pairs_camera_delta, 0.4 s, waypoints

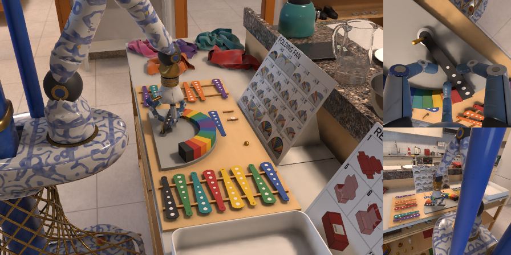R -74 -19 1453, -2 84 54, -28 -52 81, 40, tips 0 -27 133, 24 14 132, -24 14 132. Base. Camera 1573, -2 -85 -52

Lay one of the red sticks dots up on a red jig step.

position x=+4 y=-54 z=+5 rotation rx=-0.1 ry=-2.8 rz=-1.8 grip=+1 thumb thumb_x=+0 thumb_y=+0 thumb_z=+0 index index_x=+1 index_y=+1 index_z=+0 middle middle_x=+0 middle_y=+0 middle_z=+0 | base forward=+0 left=+0 turn_left=+0.0
